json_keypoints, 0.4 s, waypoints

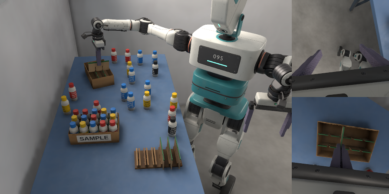R 217 -733 124, 6 -4 -100, -54 -84 0, 2. L 360 300 213, 0 0 -100, 42 -91 0, 128. Base. Camera 1226 332 919, -66 -46 -60, -57 82 0
{"right": {"points": [209.8, -728.2, 243.7, 222.8, -723.5, 124.0, 211.0, -742.0, 124.0]}, "left": {"points": [360.2, 300.3, 333.4, 391.5, 233.0, 213.6, 328.9, 367.0, 213.2]}, "base": [0.0, 0.0, 0.000]}

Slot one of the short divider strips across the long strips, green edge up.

{"right": {"points": [219.8, -735.0, 224.6, 225.6, -726.9, 104.6, 214.9, -743.8, 104.6]}, "left": {"points": [360.1, 300.2, 333.6, 391.5, 232.9, 213.8, 328.8, 366.9, 213.4]}}
